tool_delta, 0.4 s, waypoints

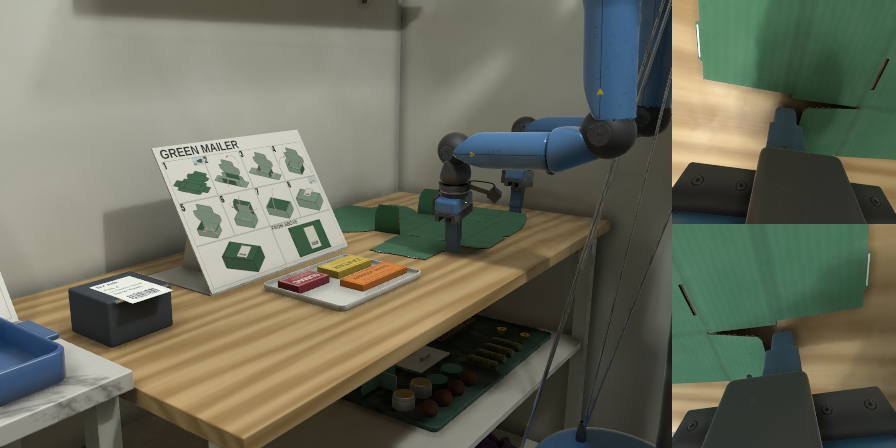R 485 418 1829, -9 99 -8, 55 12 83, 0. L 261 417 1488, 4 99 12, 54 -12 83, 0. Base. Camera 1255, 0 24 97, 100 0 0

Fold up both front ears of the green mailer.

R499488497501500500501 L500512498499500500500 B500500500
